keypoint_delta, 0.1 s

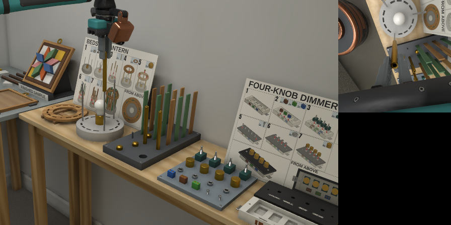R -196 301 1272, 0 100 0, 67 0 75, 14. Camera 619, 3 36 93, 100 -7 0

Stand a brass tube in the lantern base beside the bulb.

R500517499503501503497501496
